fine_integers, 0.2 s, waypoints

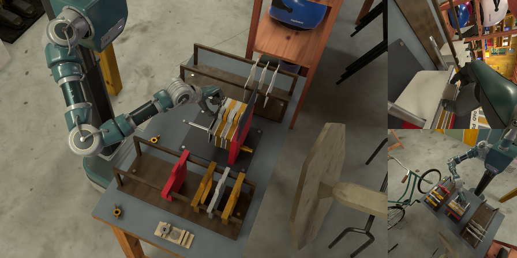R 542 19 989, 57 8 -82, -11 99 2, 23, tips 15 19 124, 15 71 126, 6 43 70, -10 41 63, -21 40 57. Base. Camera 878 -735 2048, -28 49 -82, 86 50 0
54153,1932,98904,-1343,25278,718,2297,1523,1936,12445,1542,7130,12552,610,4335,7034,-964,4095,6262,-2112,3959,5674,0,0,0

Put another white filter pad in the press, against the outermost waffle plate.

54160,1898,98954,-1339,25282,718,797,1543,2338,12360,1564,6799,12499,602,4330,7086,-972,4115,6254,-2056,3975,5741,3,6,0
